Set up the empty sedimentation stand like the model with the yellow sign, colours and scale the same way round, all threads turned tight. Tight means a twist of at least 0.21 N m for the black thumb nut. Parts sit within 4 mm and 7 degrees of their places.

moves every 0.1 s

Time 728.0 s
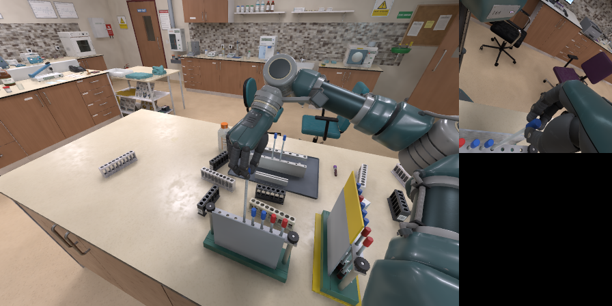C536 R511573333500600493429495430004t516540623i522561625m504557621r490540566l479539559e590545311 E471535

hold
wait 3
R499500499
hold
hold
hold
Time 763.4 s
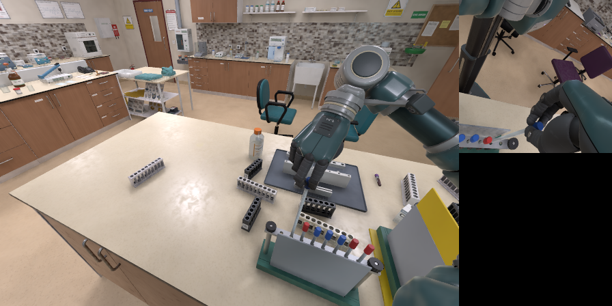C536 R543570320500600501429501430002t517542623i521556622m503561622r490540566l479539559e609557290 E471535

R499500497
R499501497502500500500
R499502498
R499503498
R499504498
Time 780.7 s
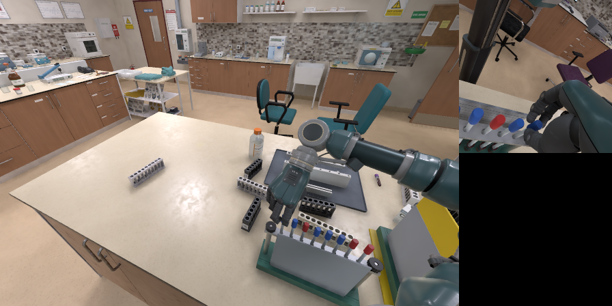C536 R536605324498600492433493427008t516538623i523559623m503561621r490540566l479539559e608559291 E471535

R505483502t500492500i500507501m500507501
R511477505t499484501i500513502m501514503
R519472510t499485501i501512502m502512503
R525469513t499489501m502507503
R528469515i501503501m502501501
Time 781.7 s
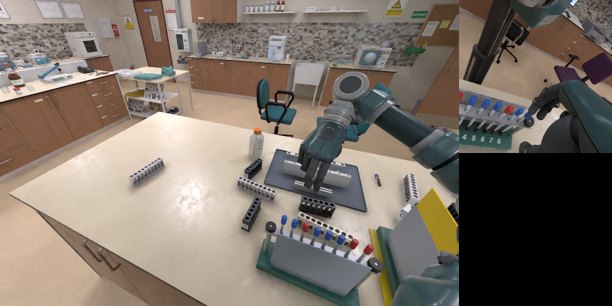C536 R555582335498600492432493427039t515520624i524574625m506574625r490540566l479539559e607558292 E471535

hold
hold
hold
hold
hold
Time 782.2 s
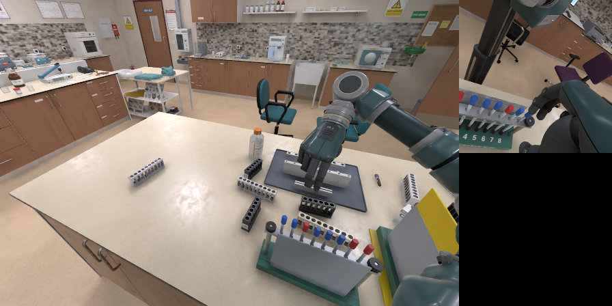C536 R555582335499600492432493427039t515520624i524574625m506574625r490540566l479539559e607558292 E471535

hold
hold
hold
hold
hold
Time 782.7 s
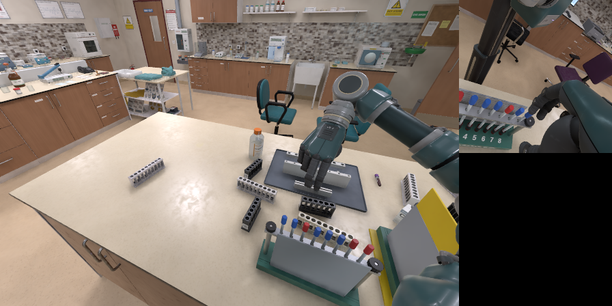C536 R555582335499600492432493427039t515520624i524574625m506574625r490540566l479539559e607558292 E471535

done
